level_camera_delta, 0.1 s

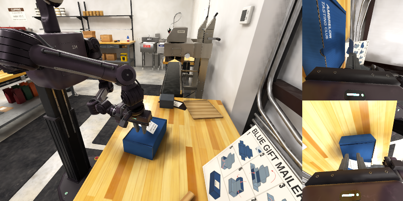R -48 427 530, 10 96 24, -93 0 37, 24. L -75 450 642, 92 17 -36, 16 -98 -7, 0. Base. Camera 596, 0 46 89, 100 0 0

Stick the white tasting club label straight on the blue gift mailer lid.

R516511527500499500500 L500516502500500500501 B500500500
